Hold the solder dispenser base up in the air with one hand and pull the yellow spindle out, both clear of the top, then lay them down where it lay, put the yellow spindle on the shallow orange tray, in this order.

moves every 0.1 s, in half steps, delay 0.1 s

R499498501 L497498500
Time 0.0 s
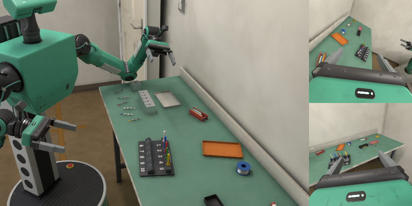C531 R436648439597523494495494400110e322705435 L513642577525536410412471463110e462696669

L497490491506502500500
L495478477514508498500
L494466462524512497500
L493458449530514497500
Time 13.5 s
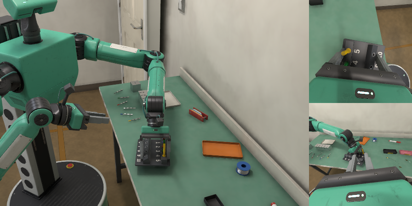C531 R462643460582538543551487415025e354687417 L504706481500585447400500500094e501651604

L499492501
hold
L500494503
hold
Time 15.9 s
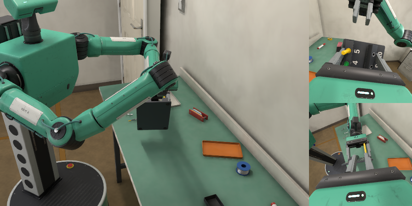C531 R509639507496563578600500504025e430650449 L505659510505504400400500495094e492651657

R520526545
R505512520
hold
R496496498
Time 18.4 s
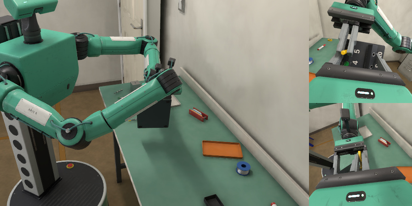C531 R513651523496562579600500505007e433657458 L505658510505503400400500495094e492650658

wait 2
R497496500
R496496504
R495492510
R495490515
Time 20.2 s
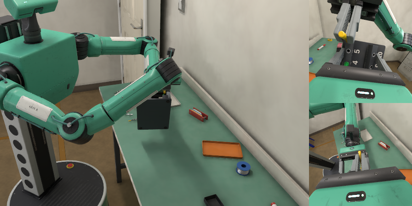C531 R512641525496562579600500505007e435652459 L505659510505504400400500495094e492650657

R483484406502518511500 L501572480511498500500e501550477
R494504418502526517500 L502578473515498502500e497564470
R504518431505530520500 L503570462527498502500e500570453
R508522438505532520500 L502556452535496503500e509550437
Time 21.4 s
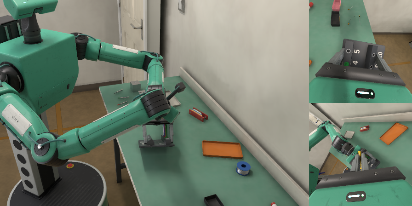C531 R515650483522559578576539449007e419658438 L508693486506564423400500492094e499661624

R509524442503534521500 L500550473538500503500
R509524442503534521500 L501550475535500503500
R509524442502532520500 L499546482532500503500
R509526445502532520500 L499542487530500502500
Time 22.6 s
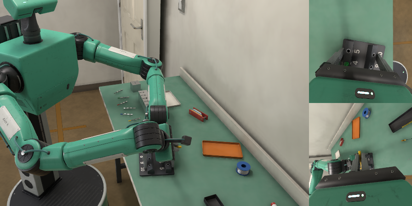C531 R522665450543567561510563423007e410658429 L508714478503594465400500492109e497655590

R500504492501506504500
R499504490501506504500 L499498501
R500500494500504503500
hold
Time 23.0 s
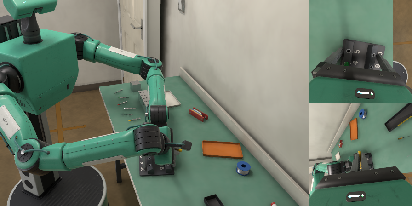C531 R522666447543567560505565424007e410657429 L508714478503594465400500492110e497655590

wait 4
R498498504
hold
R498498504
hold
hold
L499470501
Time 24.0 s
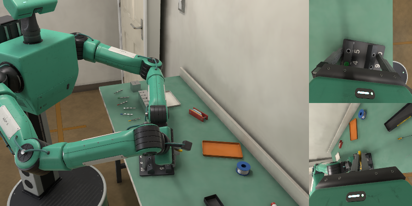C531 R522666447543568559505564424007e410657429 L508714478503594465400500492110e497655590

L499438501
L499408501497498500500
L496400501496494501460
L494408497490486507460
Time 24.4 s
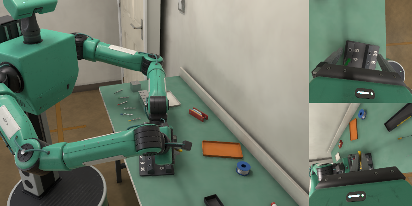C531 R522666447543568560505564424007e410657429 L508701478503593464400500491110e498650591

L493430490484476512460
L491450487481472515460
L489462485478472515464
L491470487478470515500e502508514
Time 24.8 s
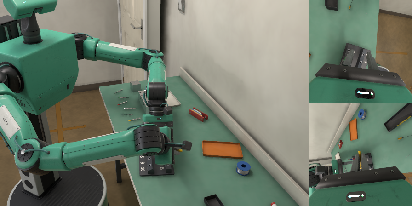C531 R522666447543568559505564424007e410657429 L506687475502589454404490475030e500646593

L493474487478470515500e502508514
L492472486478472515500
L491474487478472515500
L492474488478470515500
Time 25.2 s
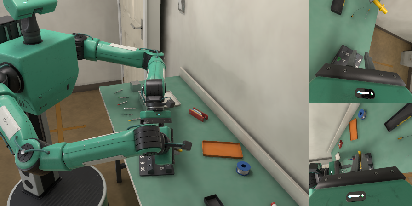C531 R522666447543568559505564424007e410658429 L505682472504581441413474459025e500647597

L493476487478470515500
L493476487478470515500
L492476488480472513500
L492474488480472513500
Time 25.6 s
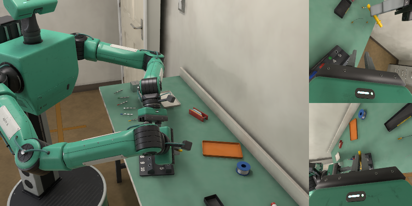C531 R522666447543568559505564424007e410657429 L504678469509573432425460447025e500650599

L493474487478470515500
L493474487478470515500
L492476488478472515500
L493474490478470515500
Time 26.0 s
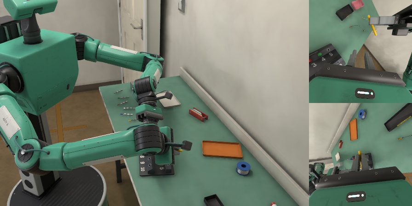C531 R522666447543568559505564424007e410657429 L503673466517564425442445440025e500654599

L493476490478470515500
L496474490480470513500
L496476490480470513500
L496474490478470515500
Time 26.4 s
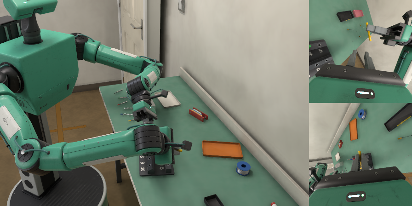C531 R522666447543568559505564424007e410657429 L502667464529553421464429439025e498660597

L495476488478472515500
L498476489478470515500e484528471
L498480486480470513500e483526467
L502480482480470513500
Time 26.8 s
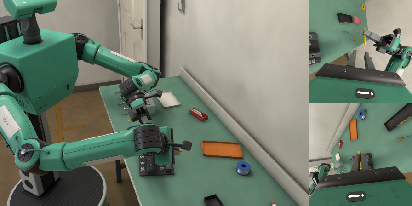C531 R522666447543568559505564424007e410657429 L501663461539546420483419445025e495666592

L506484478480472513500
L514494471484478509500
L518506467491488505500
L515504478494494503500
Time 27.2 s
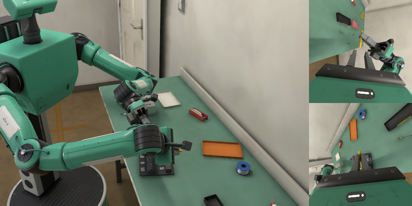C531 R522666447543568559505564424007e410657429 L503661455551539423501411455025e491672584

L504500493
R498496504
hold
L500500500
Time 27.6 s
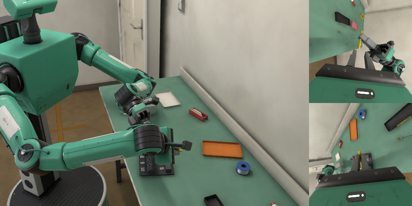C531 R522666447544568559505564424007e410657429 L505662453552539423503410456025e489673581

L509510489
L515520478
L518524472
L516518474e495494483
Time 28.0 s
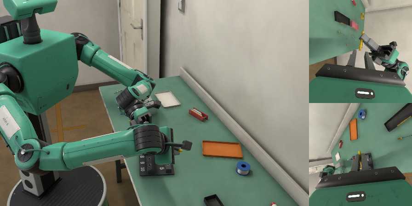C531 R522666447544568559505564424007e410657429 L507665449551539423503410456025e488673579

L515512478500502500500e496492484
L513508482
L507506490500500500500
L501500499
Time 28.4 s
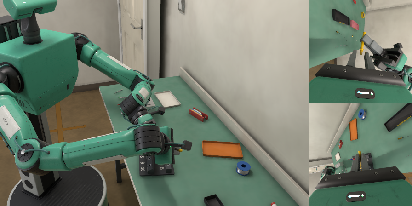C531 R522666447544568559505564424007e410657429 L510668444551539423502410456025e487673576

hold
L498496504500500500474
hold
hold
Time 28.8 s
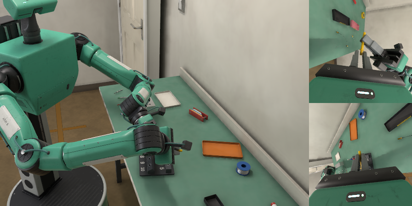C531 R522666447543568559505564424007e410657429 L510668444551539423502410456007e487673575

hold
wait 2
R497496503500500500519
hold
hold
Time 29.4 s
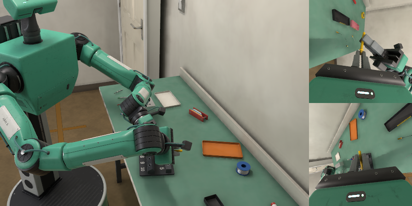C531 R522666447544568559505564424023e410657429 L510668444551539423502410456006e487672575

R500498503
R493488496
R482472481
R463458469
R440452465
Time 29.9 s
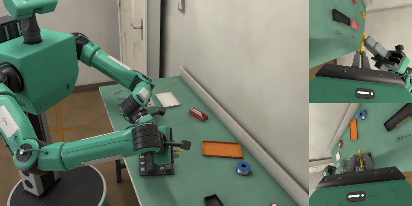C531 R521664445544568559505564424026e409656428 L510668444551539423503410456006e487672575

R423452465 L503498506501502499500
R418454467 L509500516506504497500
R419456472 L522502529511506498500
R423458476 L534504542519508496500
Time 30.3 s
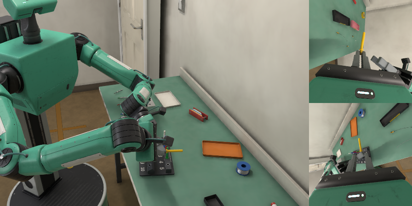C531 R506654437544568559505564423026e398655420 L511668445550540423501411454006e488672576

R438466481 L545506554524512494500
R458478487 L553508566530514494500e534454551
R477488496 L560510573533516494500e533448554
R490494501 L561510574533516494500e528450551
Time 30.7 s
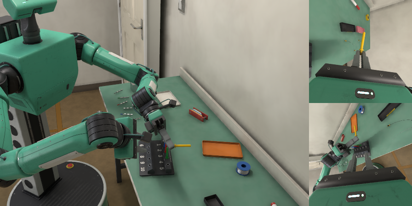C531 R494648433544568559505564423026e388654414 L520670455546550427494420441006e494665585

L560510576533518494500
L558508574534518493500
L560508576534516493500
L560508576534516493500
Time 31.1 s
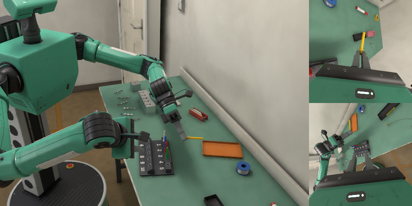C531 R493647433544568559505564424026e387654414 L533673470541565436482437425006e499656596

L560510576534516493500
L561508574531516493500
L561508574533516494500
L561508574534516493500
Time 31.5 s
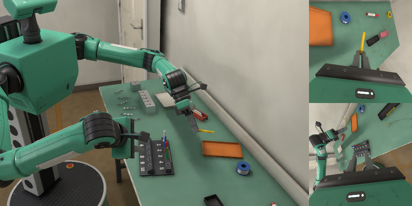C531 R493647433544568560505564424026e388654414 L544675483538576447471455416006e501649603

L560510576534516493500
L561514577533516491500
L561528574531516493500
L561548569531514493500
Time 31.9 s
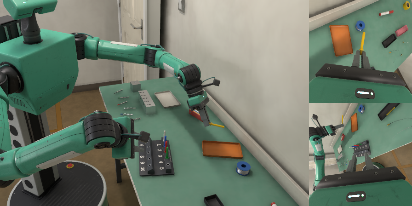C531 R493647433543568559505564424026e388654414 L559678501536586463457481412006e502644606

L553570554526512495500
L538588535517508495500
L525600518510504496500
L514604506
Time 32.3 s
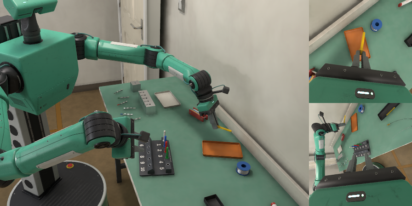C531 R493647433543568559505564424026e388654414 L570691512537590476449498414006e502646605

L507590499
L504568499
L501538499
L499514501
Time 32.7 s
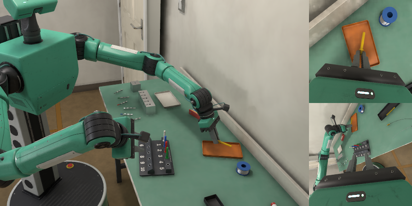C531 R493647433543568559505564424026e387654414 L573710512537590478448500414006e500655602

hold
hold
hold
L499500501
L499504501
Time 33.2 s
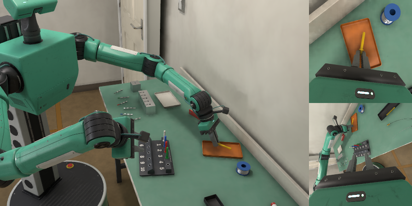C531 R493647433544568559505564424026e387654414 L573713512538590478448500414006e500656602

L499508501
L499510501
L499510501
L497510503
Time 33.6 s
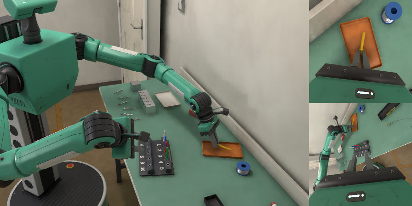C531 R493647433543568559505564424026e387654414 L573714512538590478448500414006e499657601

L497510503
L498510504
L499498501
hold
